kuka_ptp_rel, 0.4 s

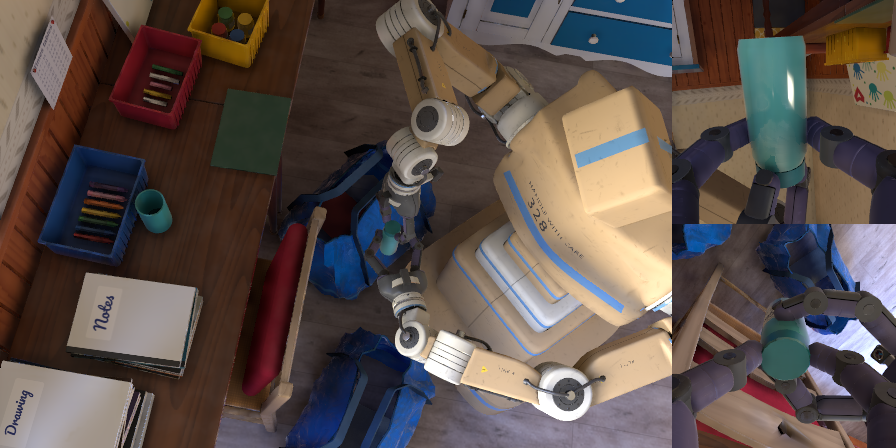R joints -30 146 74 112 -76 39 88, 384 -202 181, 12 15 -98, 10 98 16, 25, tips 0 -20 145, 0 21 146. L joints 93 -7 -74 53 -47 44 -40, 391 -199 154, -41 -88 -24, 90 -43 4, 26, tips 0 18 144, 0 -24 147. Torso joints 240. Camera 819 105 1508, -24 -26 -93, -82 58 5

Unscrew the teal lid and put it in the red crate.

R: PTP_REL {A1 -0.06, A2 0.12, A3 0.20, A4 0.00, A5 -0.25, A6 -0.07, A7 -13.50}
R: GRIP(9.0)
L: PTP_REL {A1 0.01, A2 0.01, A3 -0.04, A4 0.03, A5 0.07, A6 0.01, A7 0.06}
L: GRIP(11.2)
L: SET_index({index_x 0.0, index_y 0.5, index_z -1.7})
